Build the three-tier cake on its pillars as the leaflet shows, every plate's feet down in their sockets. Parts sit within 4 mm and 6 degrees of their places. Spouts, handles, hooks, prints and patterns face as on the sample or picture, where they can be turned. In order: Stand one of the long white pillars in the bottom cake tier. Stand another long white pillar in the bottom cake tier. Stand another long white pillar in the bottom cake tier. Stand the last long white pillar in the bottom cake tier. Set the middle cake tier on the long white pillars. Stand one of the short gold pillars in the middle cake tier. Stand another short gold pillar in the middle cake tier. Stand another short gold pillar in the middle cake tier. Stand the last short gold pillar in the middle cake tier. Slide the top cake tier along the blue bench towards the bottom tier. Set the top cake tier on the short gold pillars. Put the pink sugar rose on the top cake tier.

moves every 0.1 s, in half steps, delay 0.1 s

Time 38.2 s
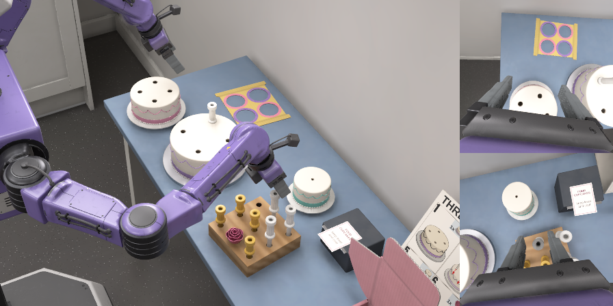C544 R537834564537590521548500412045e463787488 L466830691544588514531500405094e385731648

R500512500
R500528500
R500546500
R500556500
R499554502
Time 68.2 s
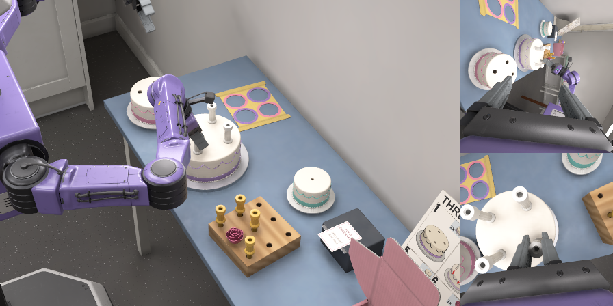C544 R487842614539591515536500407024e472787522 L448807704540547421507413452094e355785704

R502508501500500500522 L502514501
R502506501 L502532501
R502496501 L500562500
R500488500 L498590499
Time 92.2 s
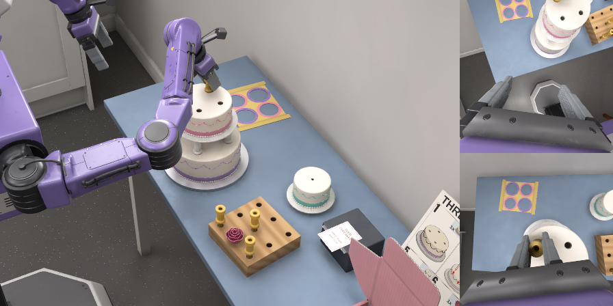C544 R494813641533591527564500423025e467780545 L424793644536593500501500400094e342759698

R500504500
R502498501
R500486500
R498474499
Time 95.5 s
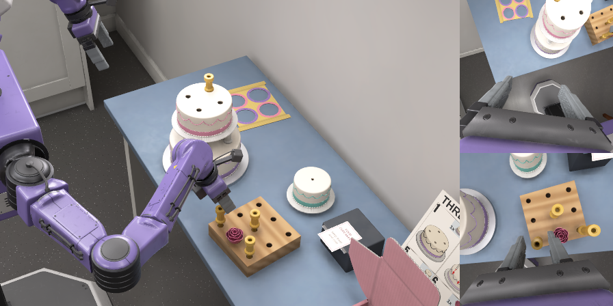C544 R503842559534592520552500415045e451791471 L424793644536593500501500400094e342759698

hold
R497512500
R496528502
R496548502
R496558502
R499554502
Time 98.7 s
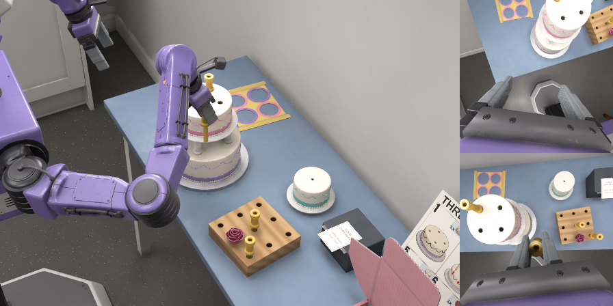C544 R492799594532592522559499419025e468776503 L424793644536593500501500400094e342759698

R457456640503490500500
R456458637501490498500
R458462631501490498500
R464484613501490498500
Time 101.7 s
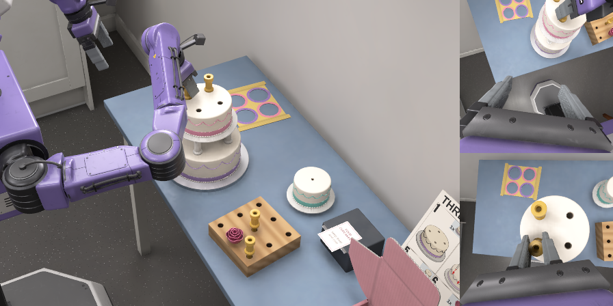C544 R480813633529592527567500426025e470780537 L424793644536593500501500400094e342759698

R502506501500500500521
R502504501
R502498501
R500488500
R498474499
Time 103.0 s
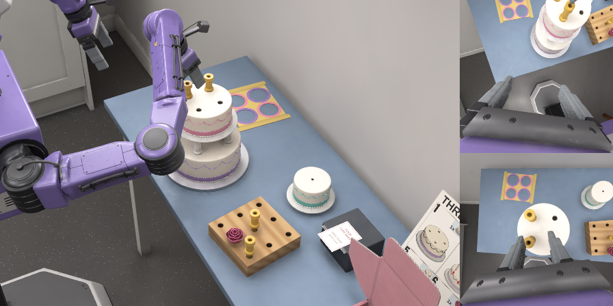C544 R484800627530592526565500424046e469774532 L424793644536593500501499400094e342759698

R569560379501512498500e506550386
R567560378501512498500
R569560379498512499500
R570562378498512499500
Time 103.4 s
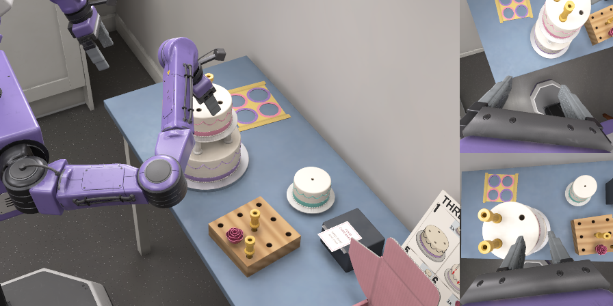C544 R495808608532591525560501420046e471781514 L424793644536593500501499400094e342759698

R570562378498512499500
R570562378500512500500
R570560378500512500500
R569560376500512500500
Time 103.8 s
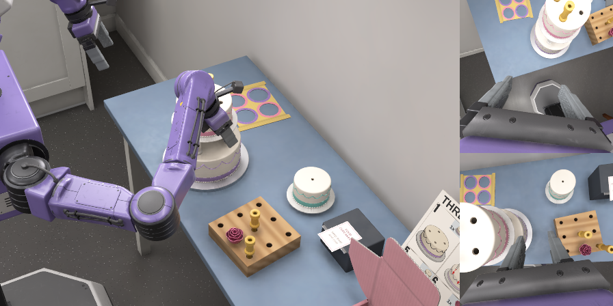C544 R506818589534591523555500416046e467786497 L424793644536593500501499400094e342759698

R567560378501514498500e458526420
R569560379501514498500e456526426
R565562384500512497500
R555568404498510499500
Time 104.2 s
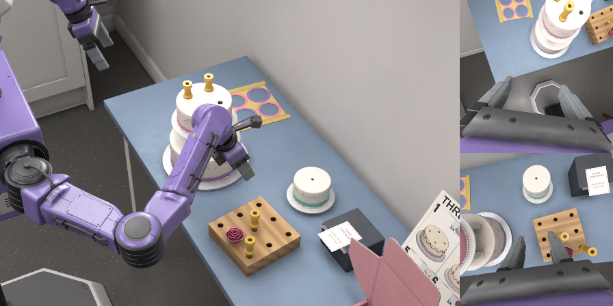C544 R517828570536591521549501413046e461790483 L424793644536593500501499400094e342759698

R540570427
R524564458500504500500
R513550477
R503530492
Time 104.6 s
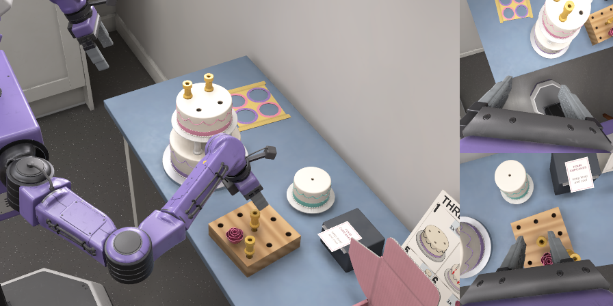C544 R524838556537591519545500411046e456793477 L424793644536593500501500400094e342759698

hold
hold
R500502500
hold
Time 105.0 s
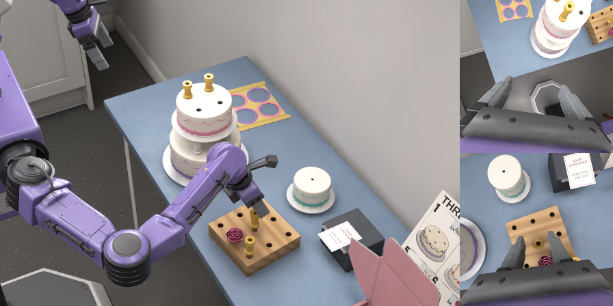C544 R525842555537591519545500411046e455794476 L424793644536593500501500400094e342759698

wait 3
R500512500
R500526500
R502546501
R502556501
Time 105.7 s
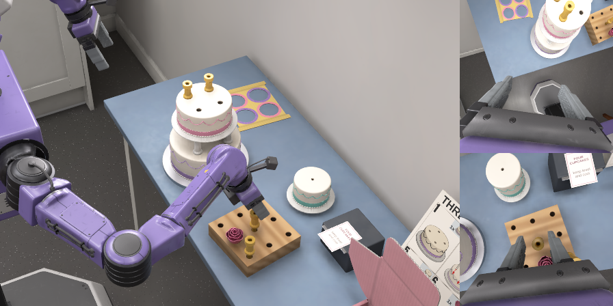C544 R525845555537591519545500411046e455794476 L424793644536593500501500400094e342759698

R502552501
R500542500
R500526500
hold
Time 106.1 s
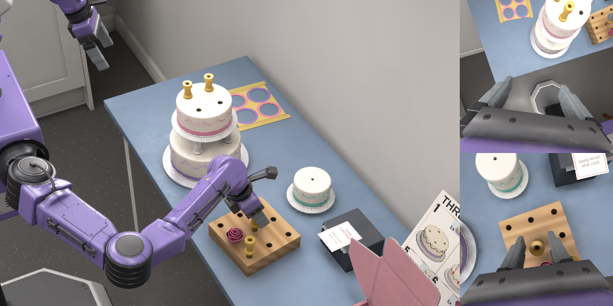C544 R525853555537591519545500411046e456796477 L424793644536593500501500400094e342759698

hold
R499500502500500500460
R499500502500500500460
R499498502500500500468
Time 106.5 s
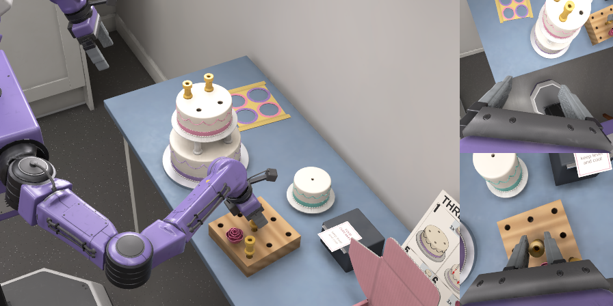C544 R525854555537591519545500411025e456796477 L424793644536593500501500400094e342759698

hold
R500496500
R500486500
R498468499
R498436499
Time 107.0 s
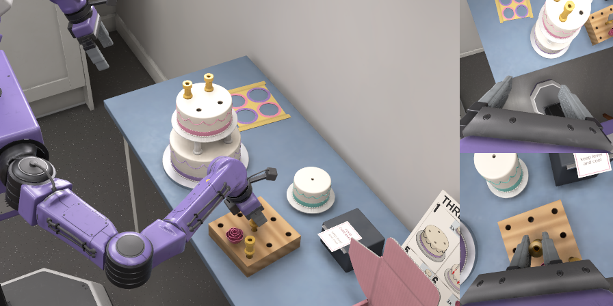C544 R525853556537591519545500411025e456796477 L424793644536593500501500400094e342759698

R500404500
R498380506e505476504
R495368516
R489368534
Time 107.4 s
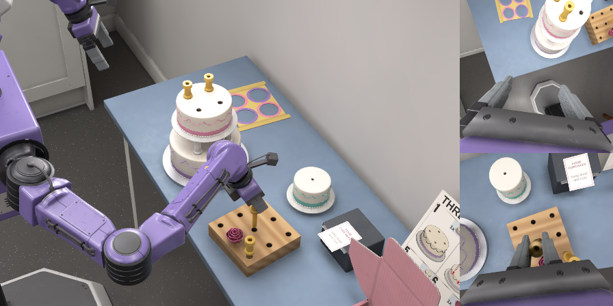C544 R525838556538591519545500411025e456793477 L424793644536593500501500400094e342759698

R484372551500498500500
R476384572500496500500
R471398588
R465414606500494500500
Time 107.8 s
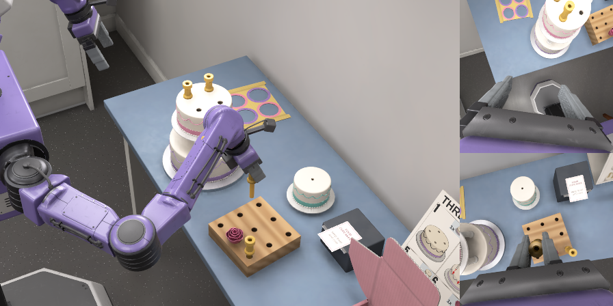C544 R522818564537591520546500411025e459788482 L424793644536593500501500400094e342759698

R462430617500494500500e542474587
R461440624500494500500 Le506506502
R459448627500494500500
R458452629500494500500
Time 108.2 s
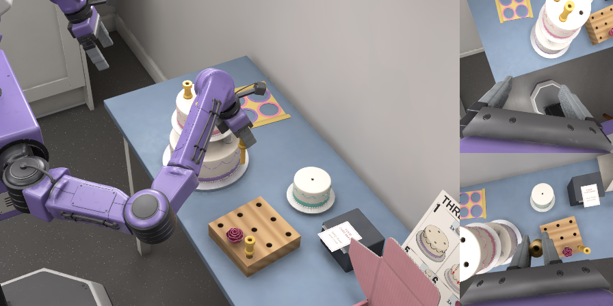C544 R516807582536591520548500413025e466783495 L424793644536593500501500400094e342759698

R458452629501492498500
R458452629501492498500
R459452627
R460452625500494500500
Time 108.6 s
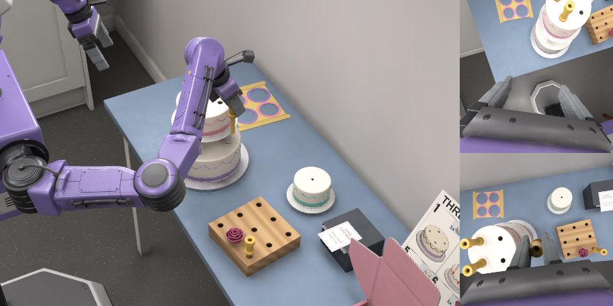C544 R510799602536591522552500414025e470778512 L424793644536593500501500400094e343760699

R461456621500494500500
R465464606500494500500
R469476587
R479496557501496498500
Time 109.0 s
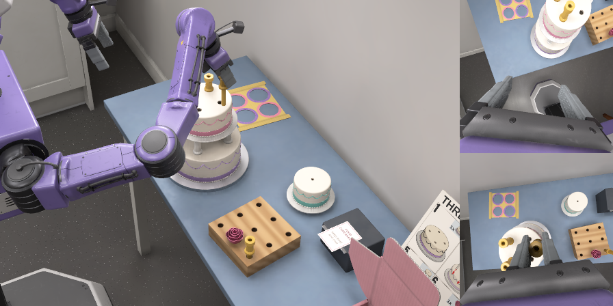C544 R504793621535591522554500416025e469771530 L424793644536593500501500400094e343760699

R489510532
R496514515
R499510504
hold
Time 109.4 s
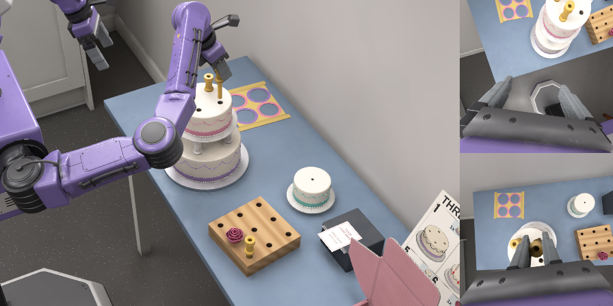C544 R502794627535591523555500417025e468771536 L424793644536593500501500400094e343760699

hold
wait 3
R501510498
R500520500
R500532500
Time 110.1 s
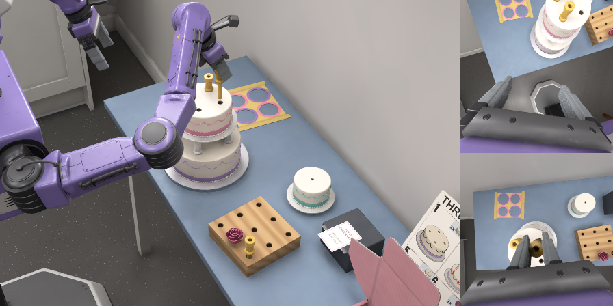C544 R502794627535591523555500417025e468771536 L424793644536593500501500400094e343760699

R500538500
R501548498
R500556500
R500568500
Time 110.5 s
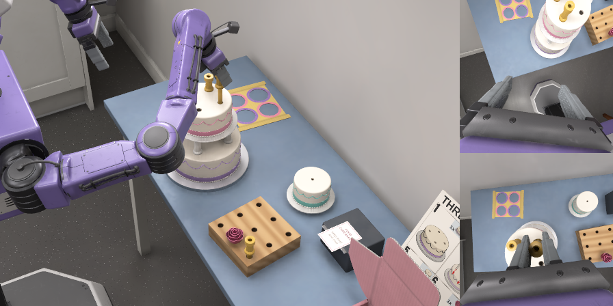C544 R502799627535591523555500417025e469774535 L424793644536593500501500400094e343760699

R500576500
R502572501e506542495
R500562500e505538496
R499546502
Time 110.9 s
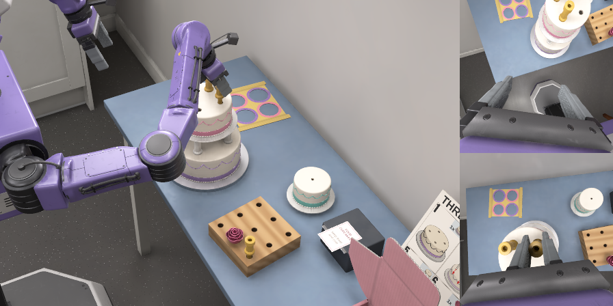C544 R502808627536590524555500417025e470779534 L424793644536593500501500400094e343760699

hold
hold
hold
hold
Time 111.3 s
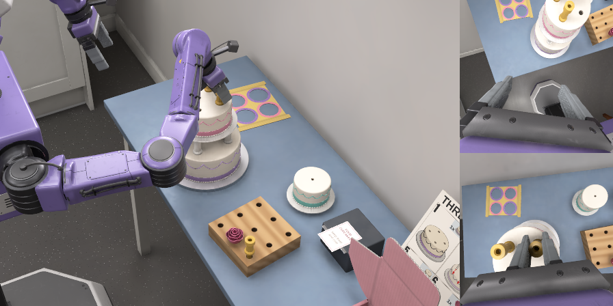C544 R502813627536590523555500417025e470782533 L424793644536593500501500400094e343760699

hold
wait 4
R499506502
R499506502500500503521
R499504502
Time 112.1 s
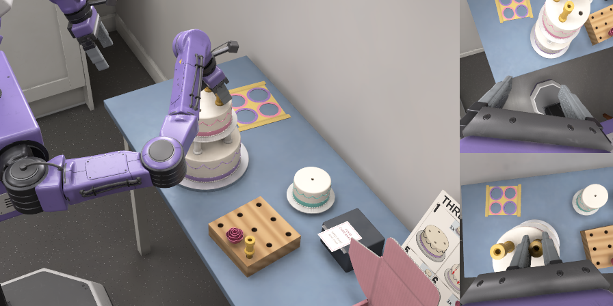C544 R502813627535591523555500417025e470782533 L424793644536593500501500400094e343760699

R500502503500500500500
R500494500
R500488500
R500474500
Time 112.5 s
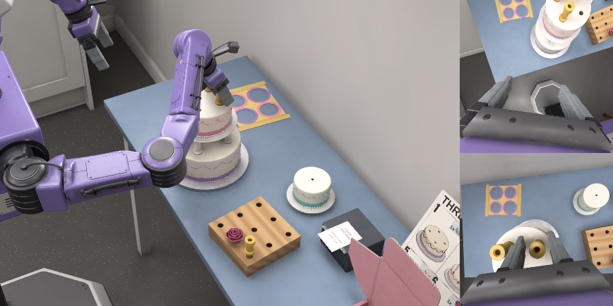C544 R502813627535591523556500417046e470782534 L424793644536593500501500400094e343760699

R500460500
R501434496
R501420488
R507432465500504500500
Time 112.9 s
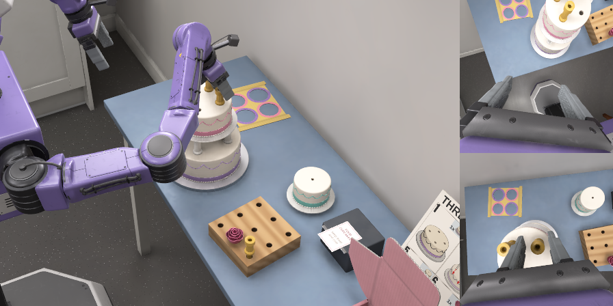C544 R502806627535591523556500417046e470779534 L424793644536593500501500400094e343760699

R511464438500506500500
R520508407499510502500
R525538384500510503500
R528560371500512503500
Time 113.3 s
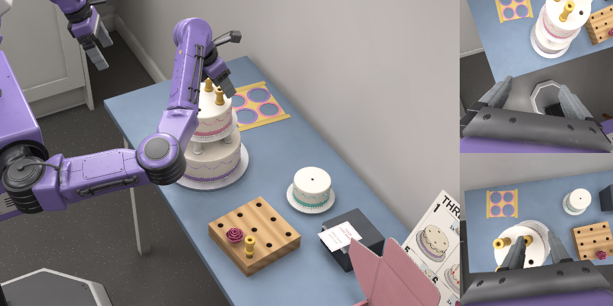C544 R504801617536591522553500415046e470775528 L424793644536593500501499400094e343760699

R527566365499512502500e497552375
R527568365499512502500e487552378
R527568362499512502500e478548380
R528570363499512502500e468538383
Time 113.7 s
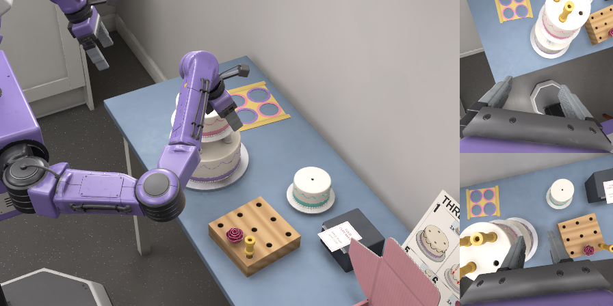C544 R509811596536591520547501412046e470782509 L424793644536593500501499400094e343760699

R527568362499512502500
R527568362499512502500
R525568364499512502500
R525568364499514502500
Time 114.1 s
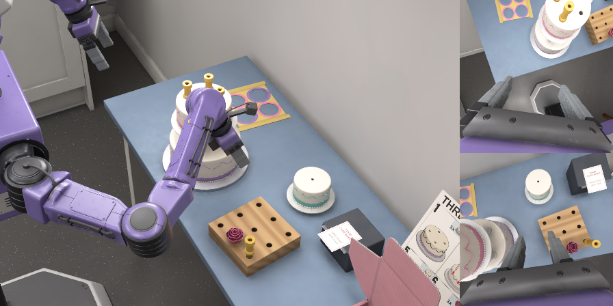C544 R513822574537591518541501409046e464788490 L424793644536593500501499400094e343760699

R527568365497514500500
R528568363499514502500
R527566365499512502500
R525562374499510502500
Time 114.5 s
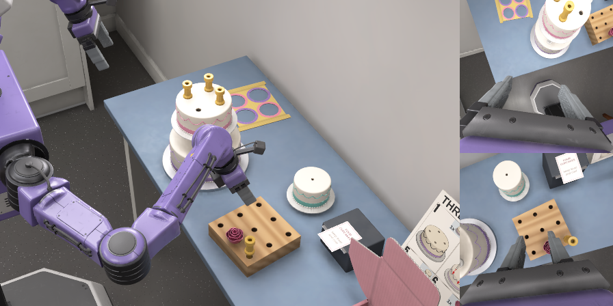C544 R517833553538591514535500406046e455791475 L424793644536593500501499400094e343760699

R522554389500510500500
R516542416
R512528441500506500500
R507516468
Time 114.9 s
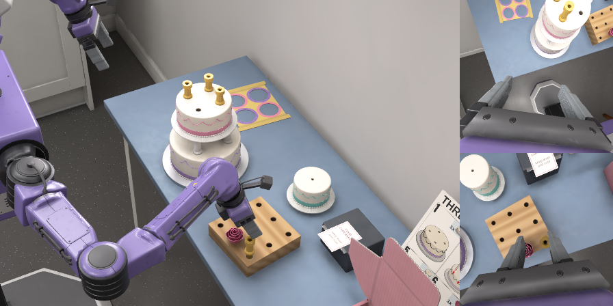C544 R521841536538592513530501405046e445790466 L424793644536593500501500400094e343760699

hold
hold
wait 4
R499512502
R499526502
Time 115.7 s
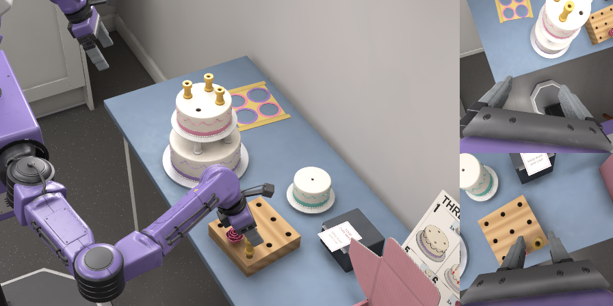C544 R521843533538592512529500404046e444790465 L424793644536593500501500400094e343760699

R497546500
R498556499
R498554499
R500542500
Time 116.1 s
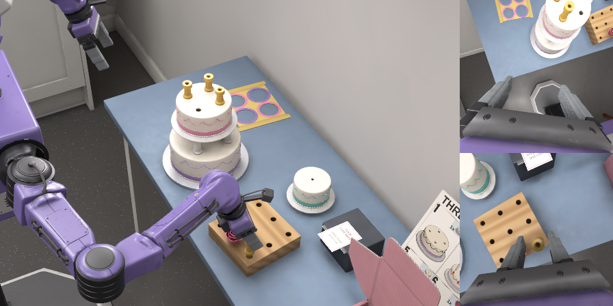C544 R521848533538592512529500404046e444791465 L424793644536593500501500400094e343760699

R500526500
hold
hold
R500500500500500500460
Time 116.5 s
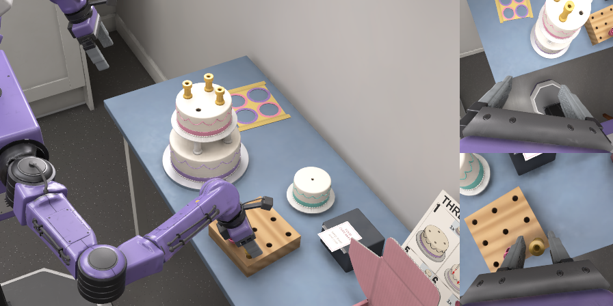C544 R521854533538592512529500404046e444792465 L424793644536593500501500400094e343760699

R500498500500500500460
R500498500500500500468
hold
R500496500
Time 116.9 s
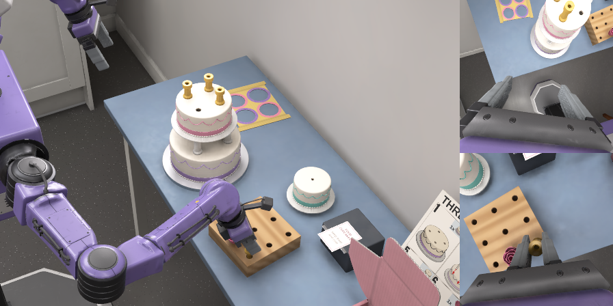C544 R521854533538592512529500404024e444792465 L424793644536593500501500400094e343760699

R500484500
R500464500
R500428500
R498394506
